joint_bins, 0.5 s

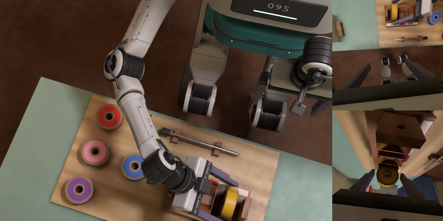R joints 51 20 -41 78 -101 78 -49, 552 -2 73, 6 70 -71, -100 8 0, 94. L joints 110 28 -81 117 114 -98 92, 323 72 244, 0 0 -100, 0 -100 0, 128. Torso joints 289. Camera 745 -121 1272, -32 -7 -95, -23 97 0

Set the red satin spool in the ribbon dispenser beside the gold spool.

153 132 116 143 115 163 144 187 128 128 128 128 128 128 128 255 127
